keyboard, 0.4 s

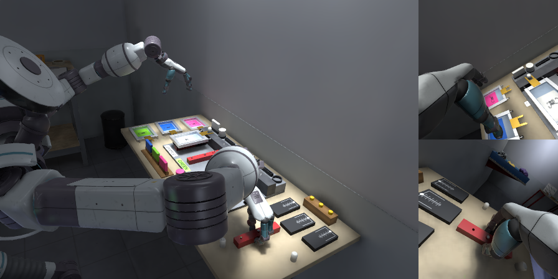R 190 732 731, 1 100 0, 47 0 -88, 27, tips 22 33 153, 30 80 155, 6 81 155. L -150 493 1498, 0 100 0, -86 0 -51, 119, tips 22 14 152, 30 -130 154, 6 -130 154. Base. Camera 1616, 2 46 89, 100 -4 0

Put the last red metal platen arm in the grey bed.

R> a1 r8 w4 x18 thumb 2 25 -8 index -1 -16 -6 middle 0 -9 -4
